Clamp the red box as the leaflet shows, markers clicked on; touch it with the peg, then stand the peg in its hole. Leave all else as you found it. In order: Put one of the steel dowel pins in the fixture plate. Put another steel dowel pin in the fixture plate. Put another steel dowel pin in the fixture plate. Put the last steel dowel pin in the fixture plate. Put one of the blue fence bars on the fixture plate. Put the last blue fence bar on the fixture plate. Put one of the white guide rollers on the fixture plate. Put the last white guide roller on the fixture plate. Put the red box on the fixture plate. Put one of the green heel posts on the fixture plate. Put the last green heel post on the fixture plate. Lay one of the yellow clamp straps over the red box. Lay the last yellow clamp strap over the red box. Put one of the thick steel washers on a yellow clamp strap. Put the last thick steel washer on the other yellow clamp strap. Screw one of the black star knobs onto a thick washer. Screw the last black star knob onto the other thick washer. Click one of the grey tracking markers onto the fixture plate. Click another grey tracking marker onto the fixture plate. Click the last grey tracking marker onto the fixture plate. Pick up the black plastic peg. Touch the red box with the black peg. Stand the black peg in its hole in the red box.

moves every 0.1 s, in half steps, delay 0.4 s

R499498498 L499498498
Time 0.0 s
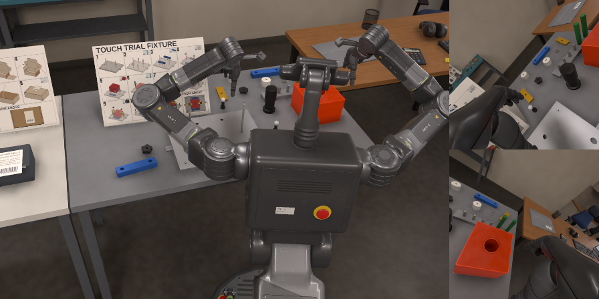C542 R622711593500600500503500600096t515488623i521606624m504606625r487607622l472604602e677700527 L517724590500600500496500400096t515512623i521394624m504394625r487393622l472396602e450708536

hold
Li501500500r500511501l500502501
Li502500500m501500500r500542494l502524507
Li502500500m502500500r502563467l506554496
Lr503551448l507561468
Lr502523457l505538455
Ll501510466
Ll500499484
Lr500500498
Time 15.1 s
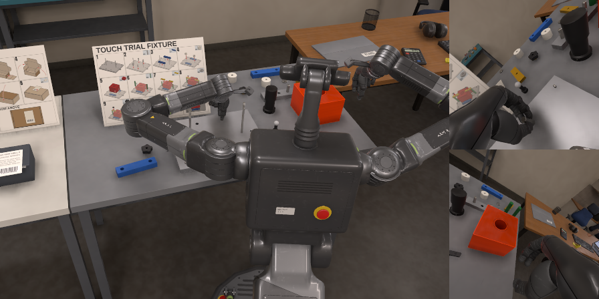C542 R625719575500600500501500600030t515525624i523569625m506569625r490540567l479539559e688689506 L508759591499600500504500400005t516464625i524444625m506444626r490457556l478458551e441715525

R427522598503478501500 L479424492500496500500t500510500i500489500m500489500r500501504l500502504
R427520598503478501500 L456408489502492499500m500490500l501503504
R426520600503478501500 L430400485500488500500r500501507l501501504
R426520600503478501500 L415400481500484500500l501500502e469464450
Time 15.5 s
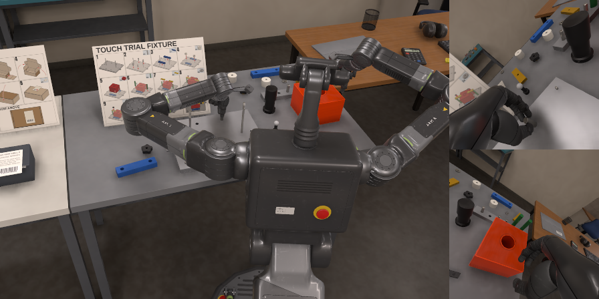C542 R612723594500600499487501599030t515525624i523569625m506569625r490540567l479539559e677686522 L508755591499600500504500400011t515467625i524441625m506440626r490458556l478458551e441713525

R426520600503478501500 L410400479500482500500i500499500r500500504l500500502
R426520600503478501500 L412404480500484500500r500500502l500500502
R430520594503480501500 L429422483500488500500r500500502
R437520591503480501500 L447438488500490500500l500500502
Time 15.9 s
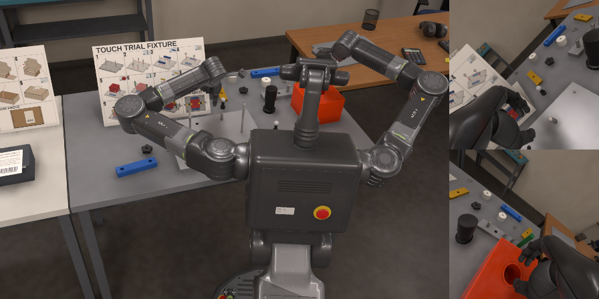C542 R598727615500600499473501596030t515525624i523569625m506569625r490540567l479539559e661689537 L496736589499600500511500401030t515475625i524431625m506430626r490460563l478460556e436707519

R448538575503480501500 L468460492
R460570557503478501500 L487478495498496501500
R477586532503482501500e444552516 L498494496l501500501
R493580514503488501500e479542507 L505498498500500500500
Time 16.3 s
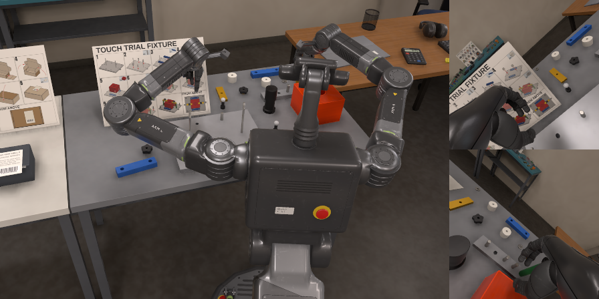C542 R585731632500600499460501592030t515525624i523569625m506569625r490540567l479539559e645693547 L481722586500600501520501402030t515476625i524431625m506430626r490460566l478460558e433704512

R503552501503494501500
R503524497 L503496497
hold
R501498497
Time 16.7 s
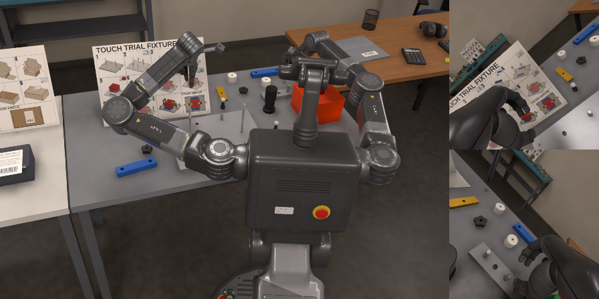C542 R578747643500600499448501585030t515525624i523569625m506569625r490540567l479539559e626704553 L478718585500600500522500402030t515476625i524431625m506430626r490460566l479461559e432703511

hold
hold
hold
R505498498
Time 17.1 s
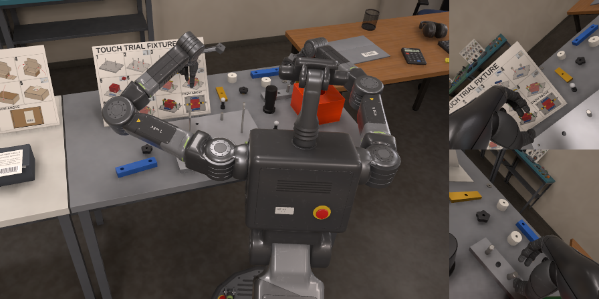C542 R578750642500600500447500585030t515525624i523569625m506569625r490540567l479539559e627705553 L478718585500600500522500402030t515476625i524431625m506430626r490460566l479460559e432703511

R507498497 L505496498
hold
hold
hold
R500510496t500503500i500498500m500499500
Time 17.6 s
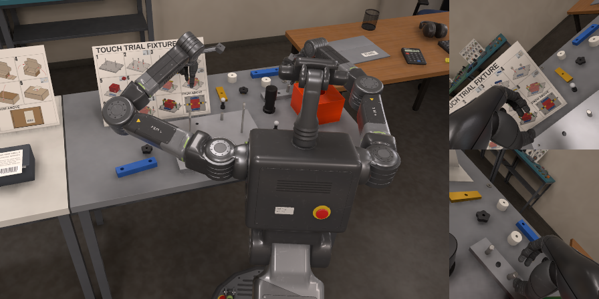C542 R578750643500600500447500585030t515525624i523569625m506569625r490540567l479539559e627706553 L478718585500600500522500402030t515476625i524431625m506430626r490460566l479460559e432703511

R502524495t500506500i500495500m500495500
R503534497i500495500
R504532498t500505500i500495500m500495500
R501526497t500504500i500495500m500495500
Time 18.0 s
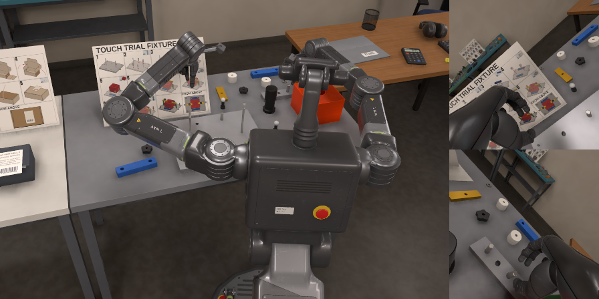C542 R578751642500600500447500585029t515525624i523569625m506569625r490540567l479539559e627706553 L479718585500600500522500402030t515476625i524431625m506430626r490460566l479460559e432703511

R501518497t500504500i500495500m500495500
R503506497t500504500i500494500m500495500
R503500497t500504500i500494500m500495500
Rt500505500i500494500m500495500
